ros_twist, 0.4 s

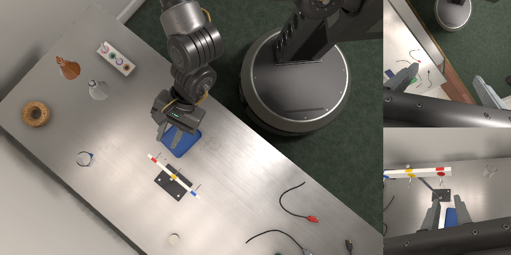R 354 -617 254, 54 -35 -77, -54 -84 0, 28. L 387 -5 544, 0 0 -100, 0 100 0, 110. Camera 451 -566 1143, -13 1 -99, 9 100 0

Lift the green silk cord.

right_twist: {linear: {x: 0.054, y: -0.032, z: -0.061}, angular: {x: 0.00, y: 0.00, z: 0.00}}
right_gripper: {position: 0.025}
left_twist: {linear: {x: 0.000, y: 0.000, z: 0.000}, angular: {x: 0.00, y: 0.00, z: 0.00}}
left_gripper: {position: 0.110}
